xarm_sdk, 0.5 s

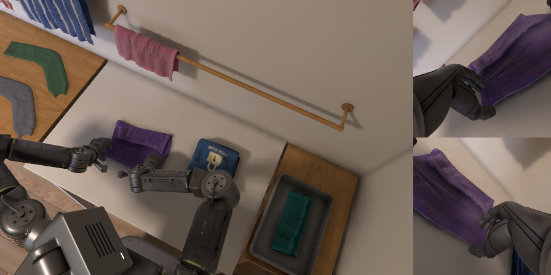R 433 105 839, 5 1 -100, 99 15 5, 39, tips 13 13 105, 18 65 105, 3 65 105, -11 66 102, -24 67 91. L 403 292 837, 4 0 -100, -99 -15 -4, 39, tips 12 -13 105, 18 -65 105, 3 -65 105, -11 -66 102, -23 -67 92. Base. Camera 118 -185 1999, 41 12 -90, 44 -90 8
right.set_servo_cartesian([432.6, 105.5, 838.6, 177.4, 0.0, 98.8])
right.set_gripper_position(412)
right.move_thumb(12.5, 13.5, 104.6)
right.move_index(17.6, 65.1, 105.4)
right.move_middle(3.0, 65.1, 105.5)
right.move_ring(-10.7, 65.8, 101.7)
right.move_little(-23.6, 67.1, 91.5)
left.set_servo_cartesian([403.1, 292.2, 837.4, -177.6, -0.1, -81.2])
left.set_gripper_position(413)
left.move_thumb(12.3, -13.4, 104.7)
left.move_index(17.8, -65.2, 105.4)
left.move_middle(3.2, -65.1, 105.3)
left.move_ring(-11.0, -66.1, 102.2)
left.move_little(-23.5, -67.4, 92.2)
base.move(0.0, 0.0, 0.0)

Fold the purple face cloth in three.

right.set_servo_cartesian([429.9, 103.6, 827.2, 177.5, 0.0, 98.8])
right.set_gripper_position(417)
right.move_thumb(12.6, 13.1, 104.6)
right.move_index(17.5, 64.6, 105.4)
right.move_middle(3.0, 65.0, 105.5)
right.move_ring(-10.5, 65.7, 102.2)
right.move_little(-23.5, 66.7, 91.2)
left.set_servo_cartesian([403.4, 289.2, 829.8, -177.0, 0.0, -81.1])
left.set_gripper_position(416)
left.move_thumb(12.5, -14.0, 104.4)
left.move_index(17.8, -64.8, 105.2)
left.move_middle(3.0, -65.8, 105.4)
left.move_ring(-11.0, -66.3, 102.2)
left.move_little(-23.5, -67.0, 92.2)
base.move(-0.1, 0.0, 0.0)
